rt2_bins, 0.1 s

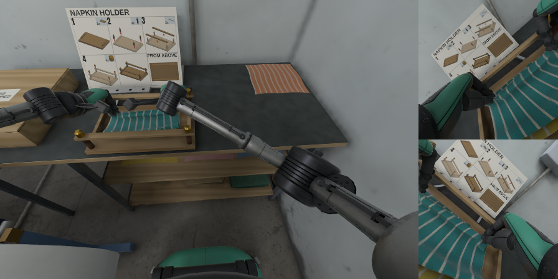R 613 95 60, 27 4 -96, 95 14 28, 0, tips 16 44 125, 24 49 125, 8 50 126, -10 43 56, -22 42 51. L 601 298 57, 26 -3 -97, -96 10 -26, 0, tips 14 -46 125, 24 -53 126, 5 -54 126, -10 -43 56, -22 -42 51. Base. Head -4 44. Camera 143 -6 470, 61 -5 -79, -7 -100 1

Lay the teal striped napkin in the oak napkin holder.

0 129 128 128 128 122 128 255 128 128 128 128 128 128 128 128 128 128 128 128 128 128 128 128 128 128 128 125 128 255 128 128 128 128 128 128 128 128 128 128 128 128 128 128 128 128 128 128 128 128
